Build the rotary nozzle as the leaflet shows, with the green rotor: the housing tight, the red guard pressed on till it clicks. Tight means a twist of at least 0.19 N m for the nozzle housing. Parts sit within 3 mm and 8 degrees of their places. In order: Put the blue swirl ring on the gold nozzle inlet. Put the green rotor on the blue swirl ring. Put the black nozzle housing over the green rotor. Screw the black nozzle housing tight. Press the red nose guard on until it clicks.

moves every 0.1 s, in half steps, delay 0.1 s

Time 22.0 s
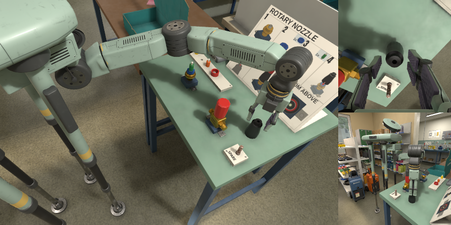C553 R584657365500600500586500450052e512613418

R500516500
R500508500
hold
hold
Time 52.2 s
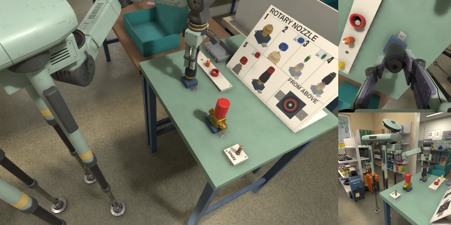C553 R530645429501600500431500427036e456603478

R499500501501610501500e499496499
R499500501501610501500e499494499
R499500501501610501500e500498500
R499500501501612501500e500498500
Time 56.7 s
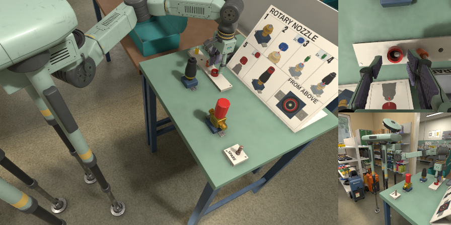C553 R559660441500600500463500593050e475613472

R497516500
R496530501
R497534500
R500528500500500500473
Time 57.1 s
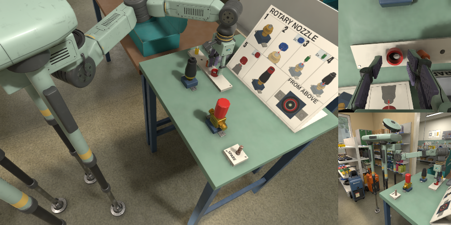C553 R558664441500600500463500593050e474616472

R500518500
R500510500
hold
hold
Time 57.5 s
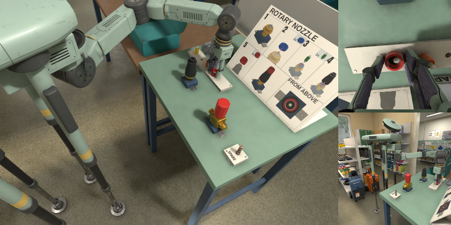C553 R558667441500600500463500593036e474617473

hold
hold
hold
R500480500
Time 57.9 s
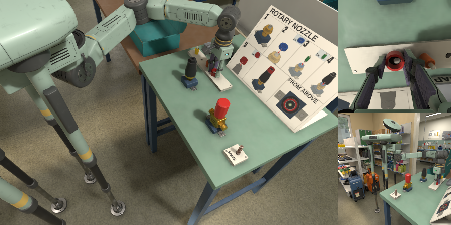C553 R558667441500600500463500593035e475617473

R497456500
R488428495
R475410490
R457404485e469434501
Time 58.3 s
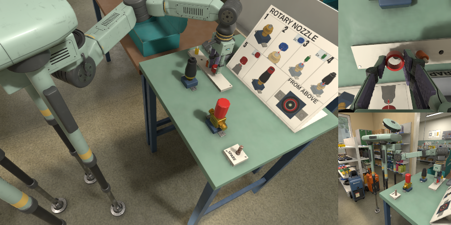C553 R557657440501600500463500593035e473610472

R442408477e454424503
R425418470499498501500
R414430467499498501500
R417450470
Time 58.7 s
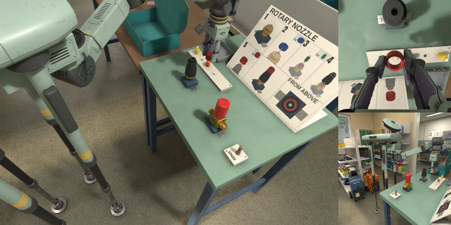C553 R544638435501600500463500593035e463597474

R424470472
R446496479
R468514488
R488514495
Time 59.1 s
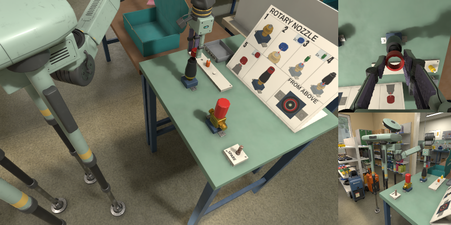C553 R530633430501600500463500593035e455596476

R496506498
hold
hold
hold
R501504499
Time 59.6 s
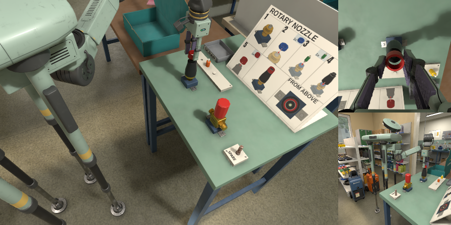C553 R529635429500600500463500593035e455596476

R501508499
R503510500
R503510500
R501510499
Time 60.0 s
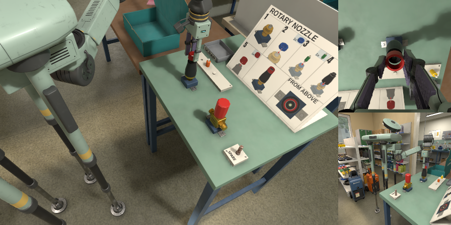C553 R530637429500600500463500593035e455597477

R501510499
R500510500
R500510500
R500512500
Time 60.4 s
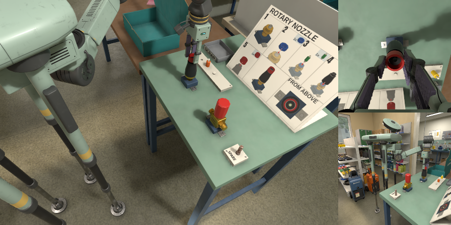C553 R530639429500600500463500593035e456598477

R500510500
R500506500
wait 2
R500508500
R500512500
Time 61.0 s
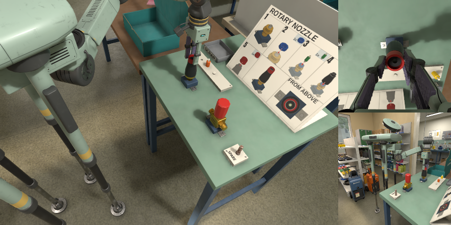C553 R530640429501600500463500593035e456598477

R500514500
R500518500
R500520500
hold
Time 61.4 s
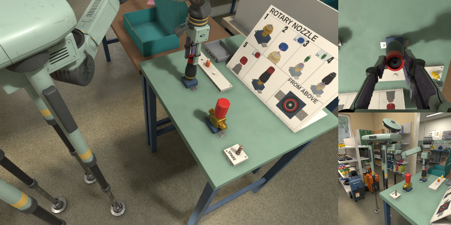C553 R529640429501600500462500593035e455599477

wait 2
R500512500
R500506500
R500500500
R500496500
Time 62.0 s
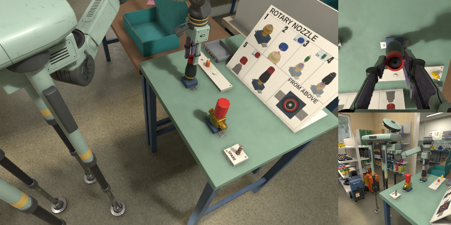C553 R530640429501600500462500593035e455599477

hold
hold
R500500500
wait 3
R500500500500500500516
hold
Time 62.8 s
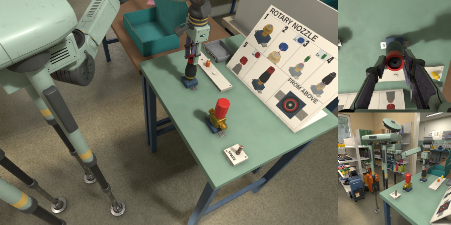C553 R530640429501600500462500593035e455599477

hold
hold
hold
hold
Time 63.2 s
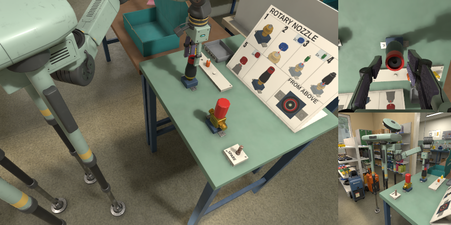C553 R530640429501600500463500593051e455599477

R500492500
R500470500
R500450500502500496500
R500440500507500483500
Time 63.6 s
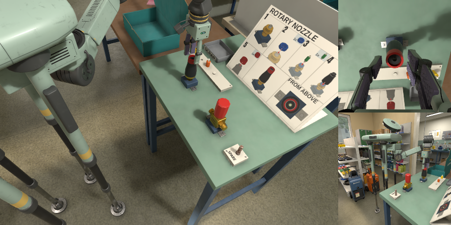C553 R530634429502600500463500593051e455596476

R500442500511500474525
R497452500515500468500
R497464500515500465500
R497474500513500464500
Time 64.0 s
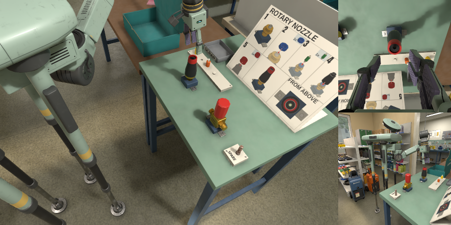C553 R529625429520598508462500593059e450592476

R497480500513500464500
R496486498515500463500
R496488498515500463500
R494490500515500463500
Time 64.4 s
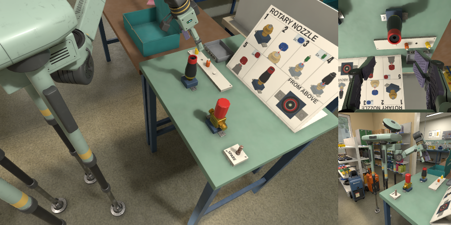C553 R528621429548586520462500593076e438591479

R493492498513500464500
R493494498515500465500
R493494498512500471500
R495494497508500479500
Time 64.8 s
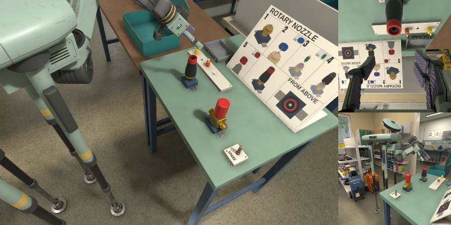C553 R527619429567569527462500593076e430593480

R496496498505500485500
hold
hold
hold
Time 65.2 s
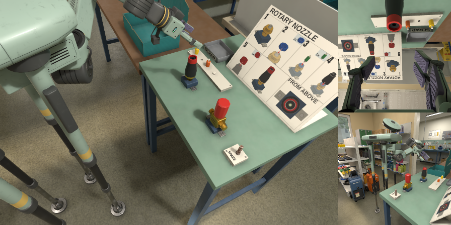C553 R527618428571564529462500593076e428594481

hold
hold
hold
hold
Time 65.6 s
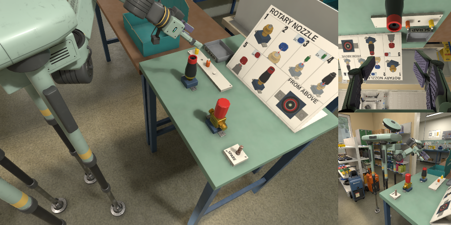C553 R527619428571564529462500593076e428594481

hold
hold
hold
hold
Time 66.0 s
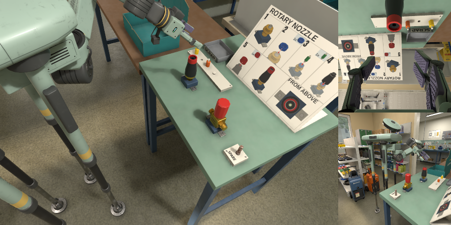C553 R527619428571564529462500593076e428594481

done
